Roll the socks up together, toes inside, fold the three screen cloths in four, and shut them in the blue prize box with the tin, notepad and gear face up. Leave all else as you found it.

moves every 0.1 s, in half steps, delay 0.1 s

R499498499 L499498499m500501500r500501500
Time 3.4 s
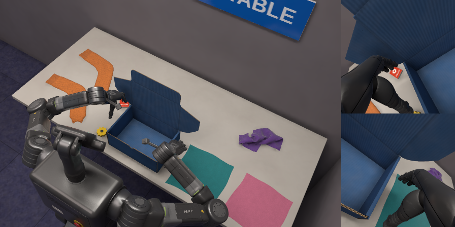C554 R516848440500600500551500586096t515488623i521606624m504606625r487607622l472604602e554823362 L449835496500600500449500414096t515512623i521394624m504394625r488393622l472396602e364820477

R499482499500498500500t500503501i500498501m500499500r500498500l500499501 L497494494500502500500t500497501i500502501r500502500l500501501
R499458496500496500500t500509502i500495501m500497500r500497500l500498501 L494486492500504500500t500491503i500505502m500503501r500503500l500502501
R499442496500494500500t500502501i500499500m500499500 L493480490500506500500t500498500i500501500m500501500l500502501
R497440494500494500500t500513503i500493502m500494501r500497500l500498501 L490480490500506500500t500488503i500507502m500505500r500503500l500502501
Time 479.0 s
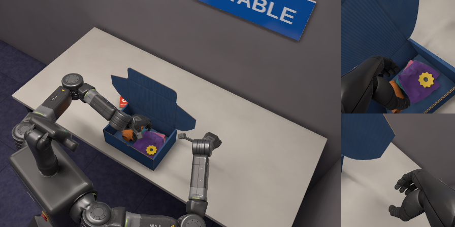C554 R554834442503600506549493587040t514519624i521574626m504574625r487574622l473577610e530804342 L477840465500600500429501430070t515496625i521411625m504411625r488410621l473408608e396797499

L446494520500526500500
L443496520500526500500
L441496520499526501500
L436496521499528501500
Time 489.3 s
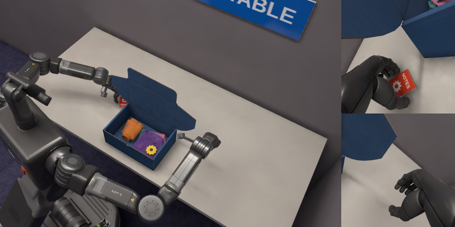C554 R553834442503600506550493586040t514519624i521574626m504574625r487574622l473577610e494800357 L450874538501600500400501494065t515492625i521414625m504412625r488411621l472410609e349811544

hold
Lt500498500i500502500m500502500r500503500l500502500
Lt500495500i500503500m500501500l500503500
Lt500499500i500502500m500502500l500501500
Lt500496500i500503500m500502500
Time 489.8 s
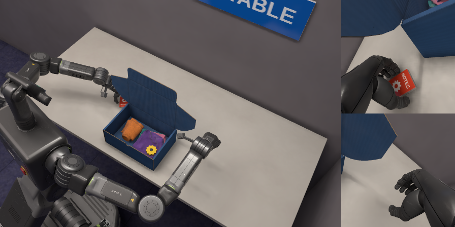C554 R553834442503600506550493586040t514519624i521574626m504574625r487574622l473577610e494800357 L450874538501600500400501494061t515491625i521415625m504414625r488414621l472411609e349811544

Lt500498500m500503500r500503500l500503500
Lm500501500
Lt500493500i500504500m500502500r500505500l500505500
Lt500497500m500504500r500503500
Lt500495500i500503500m500503500
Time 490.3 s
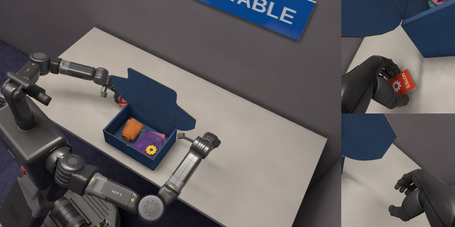C554 R553834442503600506550493586040t514519624i521574626m504574625r487574622l473577610e494800357 L450874538501600500400501494052t515485625i521419625m504417626r488419621l472417609e349811544

Lt500501500i500501500
Lt500497500i500502500r500505500l500505500
Lt500492499i500505500m500502500
Lt501489498i500506499m500503499
Lt501484497i500508499m500504499r500502500
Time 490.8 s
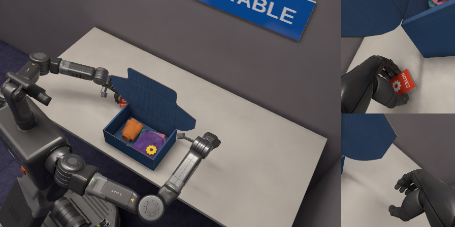C554 R553834442503600506550493586040t514519624i521574626m504574625r487574622l473577610e494800357 L450874538501600500400501494049t515484625i521421625m504420626r488422622l472422609e349811544

hold
Lt500483497i499511499m500505499r500503500l500502500
hold
hold
hold
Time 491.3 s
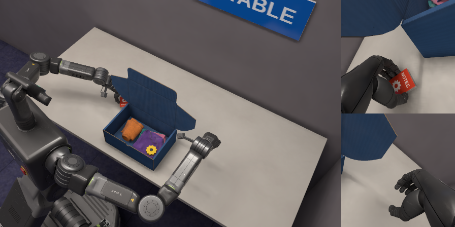C554 R553834442503600506550493586040t514519624i521574626m504574625r487574622l473577610e494800357 L450874538501600500400501494047t516483624i521421625m504421625r487422622l472424609e349811544

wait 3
L494488500
L490476501
L486468503
L482468504
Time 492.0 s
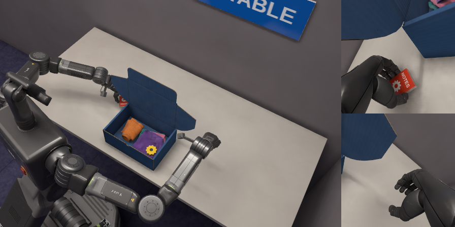C554 R553834442503600506550493586040t514519624i521574626m504574625r487574622l473577610e494800357 L449871538501600500400501494047t516483624i521421625m504421625r487422622l472424609e347809545

L477466506t499483497e482478507
L470466507
L458468506
L441468509500498500500
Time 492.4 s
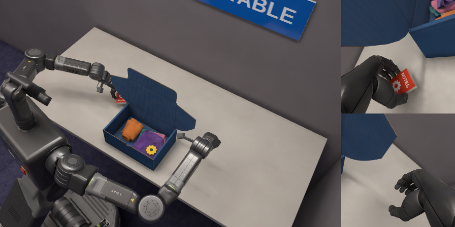C554 R553834442503600506550493586040t514519624i521574626m504574625r487574622l473577610e494800357 L444865539501600501400501494047t515483624i520421625m504421625r487422622l472424609e341805546

L424466509500496500500
L412466506499496501500
L417468496499496501500
L431468485500496500500
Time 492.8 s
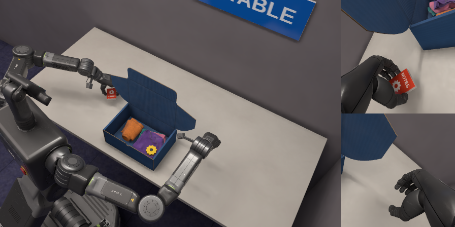C554 R553834442503600506550493586040t514519624i521574626m504574625r487574622l473577610e494800357 L429859540501600500400501491047t515483624i520421625m504421625r487422622l472424609e325801546

L450468470500494500500
L465466459499492501500
L473464451499492501500
L474464446499492501500
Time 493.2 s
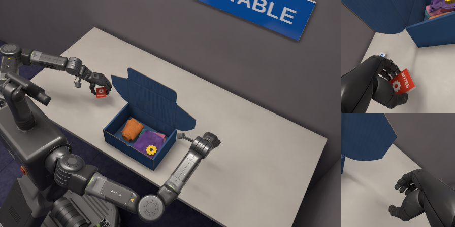C554 R553834442503600506550493586040t514519624i521574626m504574625r487574622l473577610e494800357 L420852533501600500401501486047t515483624i520421625m504421625r487422622l472424609e317798544

L476464445499492501500e494484500
L479464445500492500500
L486468452500492500500
L493474456499492501500
